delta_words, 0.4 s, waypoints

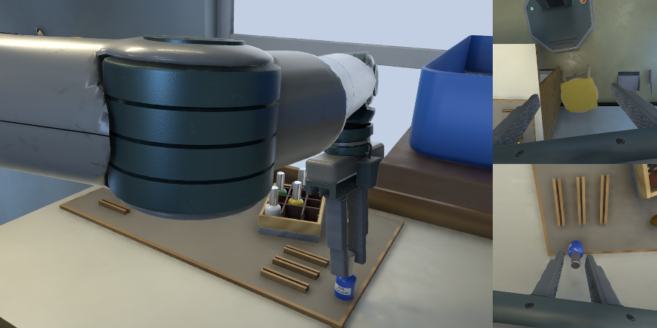R 160 348 517, 11 99 -11, 70 0 72, 38. L -623 94 757, 0 100 0, -93 0 38, 128. Base. Camera 419, 1 36 93, 100 -3 0

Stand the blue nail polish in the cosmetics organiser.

R right 0 tipaway 0 close 38 L right 0 tipaway 0 B500500500
